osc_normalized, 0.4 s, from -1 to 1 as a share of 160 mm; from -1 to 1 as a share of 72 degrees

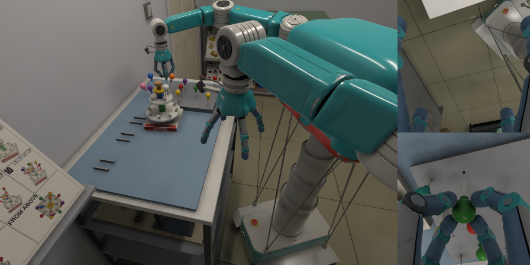R 531 -521 1000, 0 0 -100, -100 -7 0, 23, tips 0 -18 123, 19 0 123, 0 19 123, -18 0 123. L 430 128 1125, 0 0 -100, 0 -100 0, 126, tips 0 73 123, 73 0 123, 0 -73 123, -73 0 123. Base. Camera 593 505 1473, -16 -75 -64, -97 24 -4

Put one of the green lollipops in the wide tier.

[0.007, 0.118, 0.215, 0.103, -0.042, 0.000, 0.67, 0.000, 0.000, 0.000, 0.000, 0.000, 0.000, 0.000, -0.007, -0.004, 0.000, 0.000, 0.000, 0.000, 0.000, 0.003, 0.000, 0.000, 0.000, -1.00, 0.000, 0.000, 0.000, 0.000, 0.000, 0.000, 0.000, 0.000, 0.000, 0.000, 0.000, 0.000, 0.000, 0.000, 0.000]
